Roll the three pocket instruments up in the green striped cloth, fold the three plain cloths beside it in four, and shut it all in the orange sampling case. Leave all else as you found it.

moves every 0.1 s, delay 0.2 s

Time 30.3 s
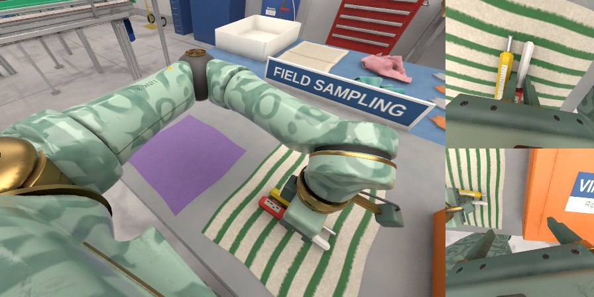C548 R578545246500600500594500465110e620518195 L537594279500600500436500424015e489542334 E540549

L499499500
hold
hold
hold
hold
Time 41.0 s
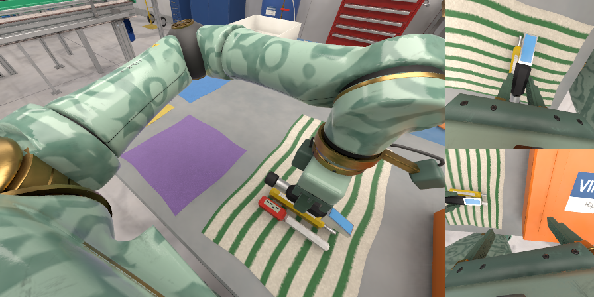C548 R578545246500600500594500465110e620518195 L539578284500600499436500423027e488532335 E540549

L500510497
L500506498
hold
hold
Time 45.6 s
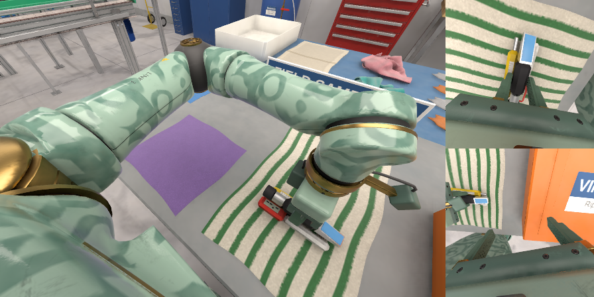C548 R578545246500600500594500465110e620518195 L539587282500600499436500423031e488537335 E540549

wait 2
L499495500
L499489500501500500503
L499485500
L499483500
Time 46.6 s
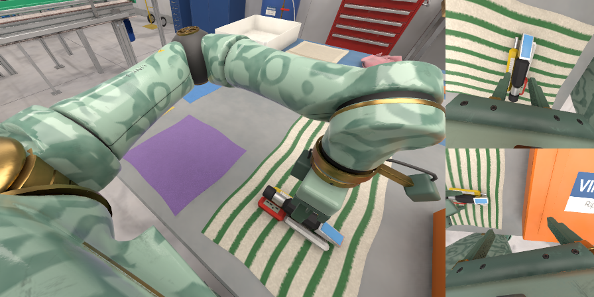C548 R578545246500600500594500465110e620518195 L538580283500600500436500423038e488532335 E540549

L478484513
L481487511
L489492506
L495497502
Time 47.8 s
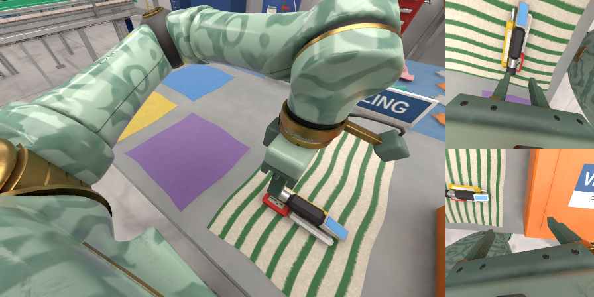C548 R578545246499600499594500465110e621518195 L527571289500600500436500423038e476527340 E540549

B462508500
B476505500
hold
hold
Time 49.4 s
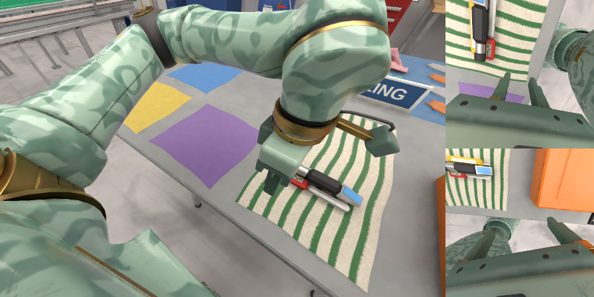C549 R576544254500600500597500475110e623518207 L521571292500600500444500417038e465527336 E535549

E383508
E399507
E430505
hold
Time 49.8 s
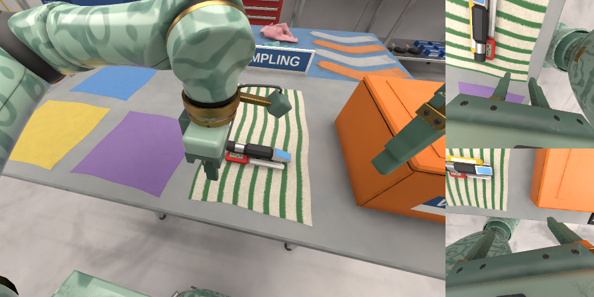C550 R557544286500600500598500521110e620517265 L491570294500600500487500401038e421526308 E508551

hold
hold
hold
hold
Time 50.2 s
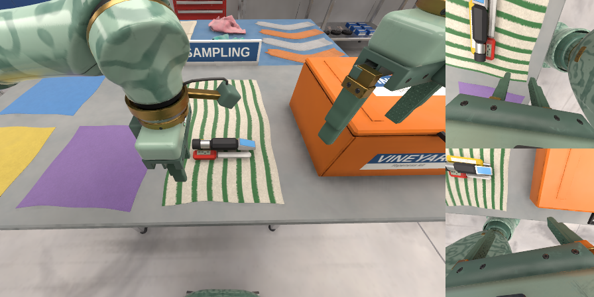C551 R549544292500600500594500534110e615517280 L483570293500600500500500400038e411526297 E500552

hold
R498503499500501500495 L499501499500504500500
R496507499500502500491 L499502499500508500500
R494509498500502500500 L498503498500511500500
R494510498500502500495 L498503498500512500500
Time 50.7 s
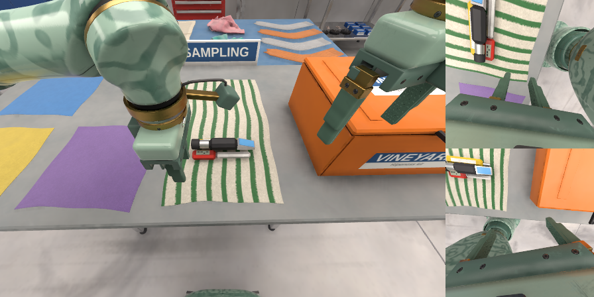C551 R549544292500600500594500533101e614517281 L482570292500600500496500400038e411526297 E500552

R494510498500503500500 L498503498500513500500
R494512498500503500495 L498503498500514500500
R493512498500503500500 L497503498500515500500
R492513498500504500495 L497504498501516500500
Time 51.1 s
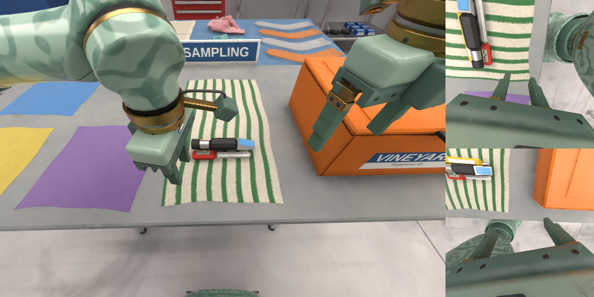C551 R546550292500600500596500529091e613521283 L481572292500600500476500403038e410526297 E500552

R491513498500504500500 L497504498501516500500
R492514498500504500496 L497504498500517500503
R492515498500504500500 L497504497500518500500
R491515497500504500495 L497504497500518500500
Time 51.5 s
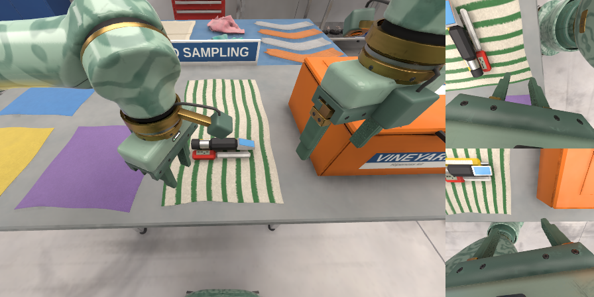C551 R542556291500600500597500524082e610525286 L480574291500600500453500412041e408526296 E500552

R491515497501504500500 L497504498500518500500
R491515498501504500495 L497505498500518500500
R491515498500504500500 L497505497501518500500
R492515497500504500496 L497504497501518500500
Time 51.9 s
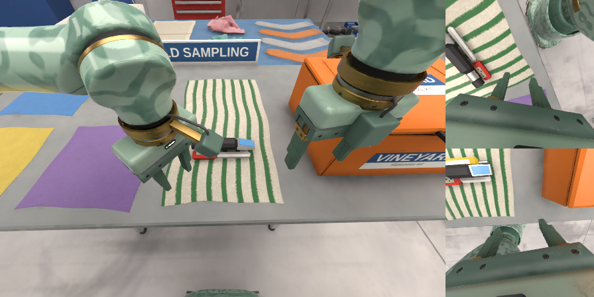C551 R539562290500600500598500518072e607530289 L479576290500600500431500427041e406525295 E500552

R491515497500503500500 L497504498500518501500
R491515498500504501495 L497505498500518501500
R492515498500504501500 L497505498500518500500
R492514498500504500495 L497504498500517500500
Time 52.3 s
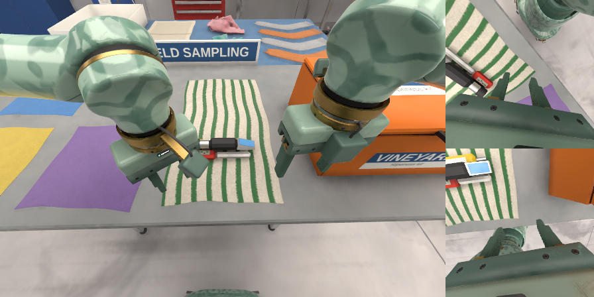C551 R535568290500600500599500513063e605534291 L478578290500600500416500445041e406525295 E500552

R492514498500503500500 L497503497500517500500
R492513498500503500495 L497504498500516500500
R493513498500503500500 L498504498500515500500
R493512498501503500496 L498503498500514500500
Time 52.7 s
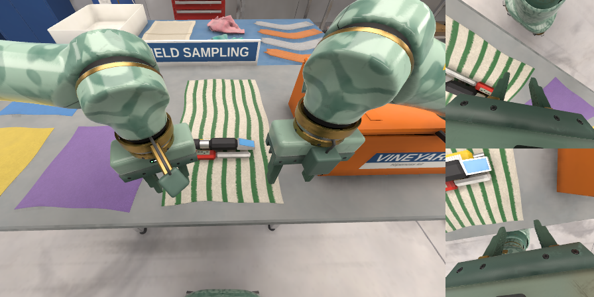C551 R532574289500600500600500508053e602539293 L477580289500600500405500469041e404525294 E500552

R494511498500503500500 L498503498501513500500
R493511498500503500495 L498503499501512500503
R493511499499502500500 L498503500500511500500
R501500502500500500500 L501500502500497500500 B500500500
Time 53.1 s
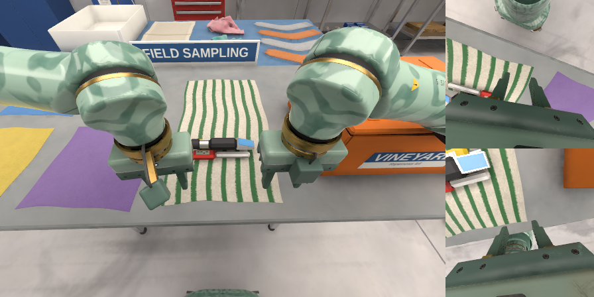C551 R529579289500600501600500503044e599543295 L476582289500600501400500491042e403525294 E500552

L502498502500492500500
hold
L501500502
hold
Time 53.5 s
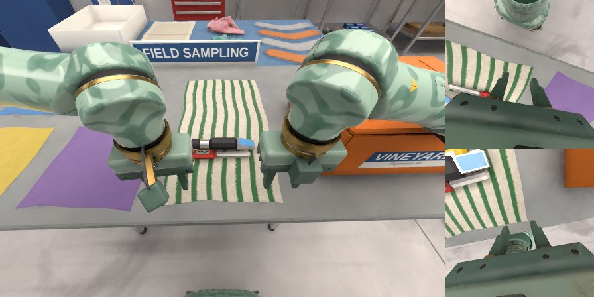C551 R530579289500600501600500502044e600542295 L476581289500600501401500488044e404525294 E500552

R501501502
Re501495500
hold
Re501493499
hold
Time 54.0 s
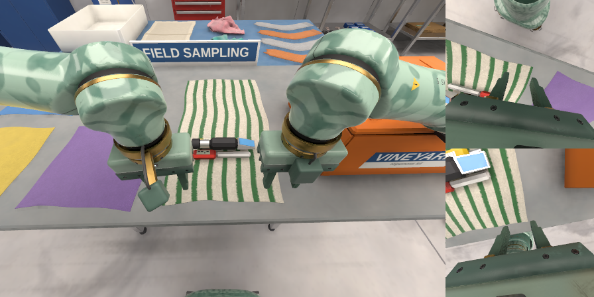C551 R530579289500600501600499503044e600541294 L476581288500600501401500488044e404525294 E500552

hold
hold
hold
hold
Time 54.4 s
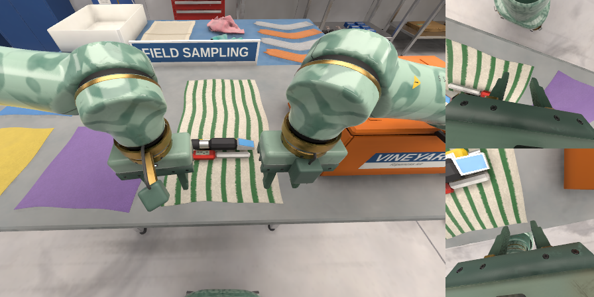C551 R530579289500600500600500503044e600540294 L476581288500600501401500488044e403525293 E500552

hold
R500501500e501498496 L500501499e500498498
Re502495494 Le500495496
Re502493492 Le500493495
Re502493491 L500501500e500493494
Re502491490 Le500491494
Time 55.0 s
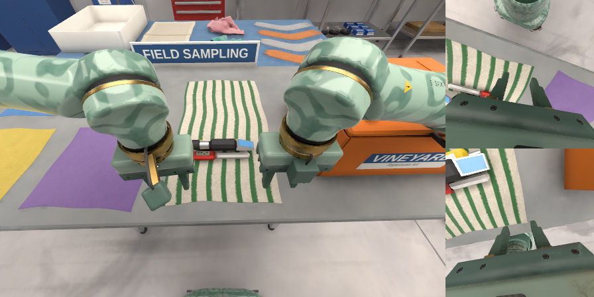C551 R530582290500600500600500503044e600541294 L476584290500600500401500488044e403526294 E500552

Re502490490 Le500490493
Re502490490 Le500490493
Re502490490 Le501490493
Re501490491 Le501490494
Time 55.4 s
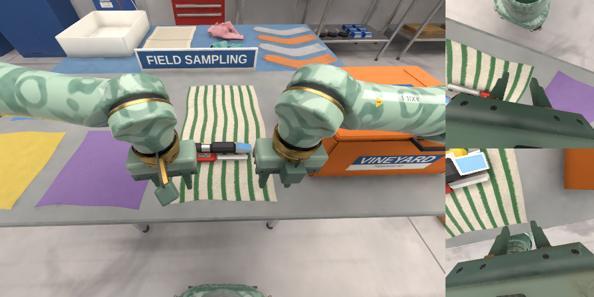C551 R530591295500600500600500503044e601545294 L476593294500600500401500488044e404530295 E500552

Re501491492 L500499499e501491494
R500499499e501492493 Le501492495
Re500493494 L500498500e500493496
Le500495497
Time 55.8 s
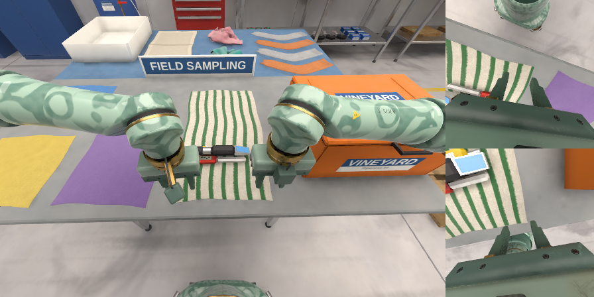C551 R529599299500600500600500503044e602550294 L476602298500600500401500488044e404535297 E500552

hold
hold
hold
hold
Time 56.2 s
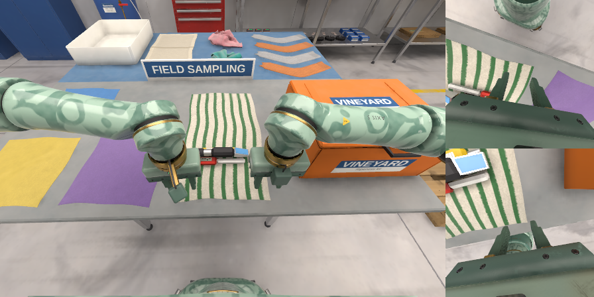C551 R529603300500600500600500503044e602552294 L476605299500600500401500488044e404537297 E500552

hold
hold
Re500493501
Re501481503
Re500472504
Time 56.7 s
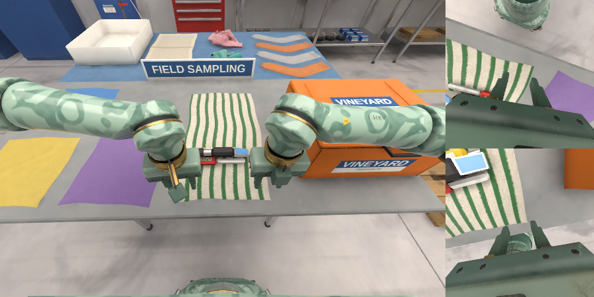C551 R529602300500600500600500503044e602552294 L476604299500600501401500488044e404537297 E500552

Re499469504
Re497467503
Re497466502
R500498500e494468502
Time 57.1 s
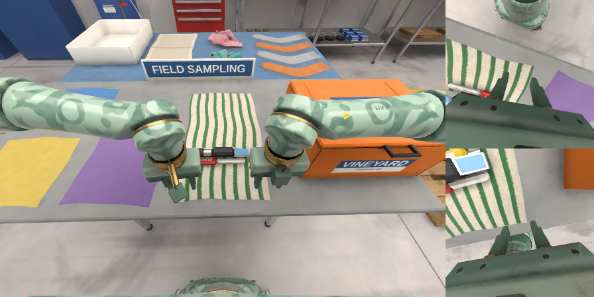C551 R530602300500600500600500503044e602542296 L476605299500600501401500488044e404537297 E500552

Re496481501
hold
hold
hold
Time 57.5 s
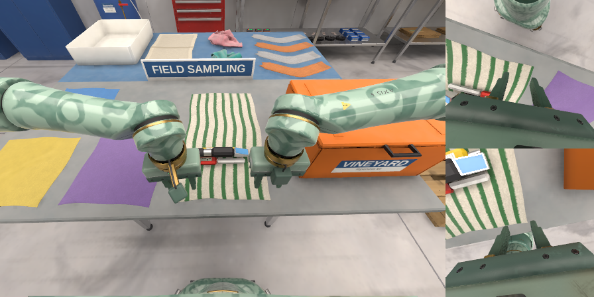C551 R530602300500600500600500502044e600530296 L476605299500600500401500488044e404537297 E500552

R500500499 L500500498 B501500500
R500500496 L500500496 B504500500
R500500492 L500500493 B507500500
R500500490 L500500490 B510500500
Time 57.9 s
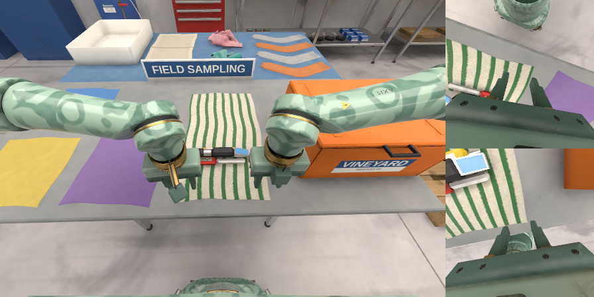C551 R530602300500600500600500502044e600530297 L476605299500600501401500488044e404537298 E500552

R500500488 L500499488 B512500500
R500499488 L500499488 B512500500
R500499489 L500500489 B511500500
R500499491 L500500491 B508500500
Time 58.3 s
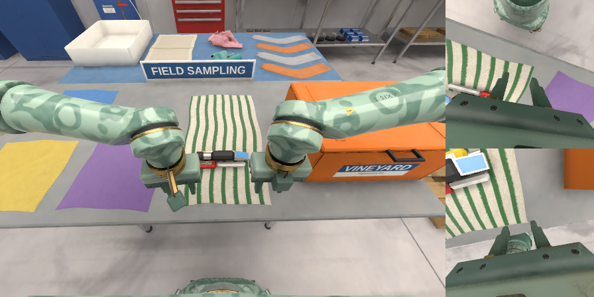C551 R530602295500600500600500503044e600530297 L476605295500600501401500488044e404537298 E500552

B505500500
R500500497 L500499497
hold
hold
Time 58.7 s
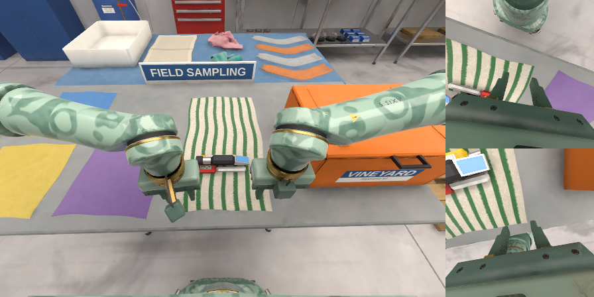C551 R530602293500600500600500502044e600530296 L476605292500600501401500488044e404538297 E500552

hold
hold
R499504499 L500503499500501500500
R498508498 L499506498500502500500
R498511498500501500500 L499509498500503500500
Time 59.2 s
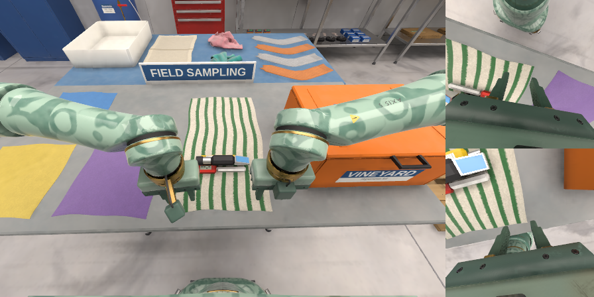C551 R530603292500600500600500503044e600531296 L476605292500600501401500488044e404538297 E500552

R497512499 L499510498500503500500
R497513498 L499511498500504500500
R497514498 L499512498500504500500
R497514498500501500500 L498512498500504500500
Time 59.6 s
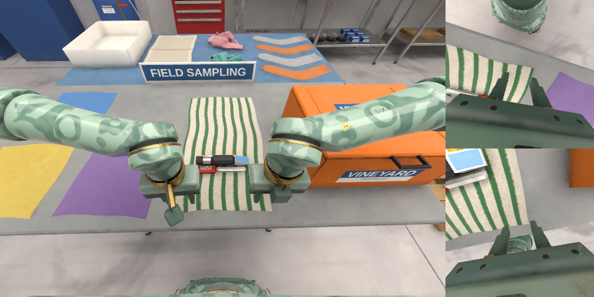C551 R529607292500600500600500502044e599534297 L475608291500600500400500492044e404540297 E500552

R497513498 L498511498500503500500
R497511498 L499509499500503500500
R498509499 L500507499500503500500
R499505499 L500504499
